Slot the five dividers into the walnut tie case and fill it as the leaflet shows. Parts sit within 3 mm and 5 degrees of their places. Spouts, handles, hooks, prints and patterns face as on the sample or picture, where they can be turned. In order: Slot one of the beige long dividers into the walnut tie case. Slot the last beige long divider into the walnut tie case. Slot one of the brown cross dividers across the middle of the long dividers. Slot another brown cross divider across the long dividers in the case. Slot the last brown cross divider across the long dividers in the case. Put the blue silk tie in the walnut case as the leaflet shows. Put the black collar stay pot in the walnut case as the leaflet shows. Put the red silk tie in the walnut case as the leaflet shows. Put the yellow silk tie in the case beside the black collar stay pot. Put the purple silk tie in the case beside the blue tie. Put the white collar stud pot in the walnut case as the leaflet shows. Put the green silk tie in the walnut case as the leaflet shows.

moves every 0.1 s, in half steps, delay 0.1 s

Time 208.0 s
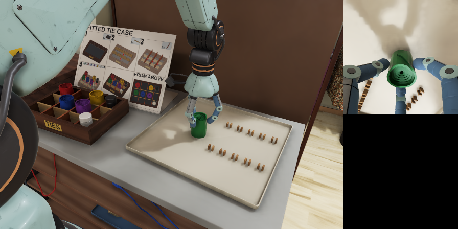C532 R523602410500600500561500580044t500471647i527515646m474515647e493479357

Rm502498499
hold
Ri498499500
Rt500501500
R500496500
R502480501
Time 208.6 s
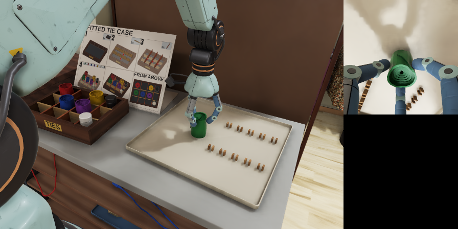C532 R523602410500600500561500580042t500472646i526515646m475514646e493479357

R499462502500498500500
R483452503500490500500
R465450508500480500500i499500500
R440458517499464502500
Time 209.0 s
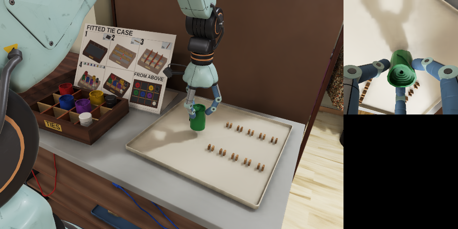C532 R521594411500600500556500583042t500472646i525514646m475514646e491474354

R416466522499450502500
R404474526500444500500
R401478527500442500500
R401480527500440500500
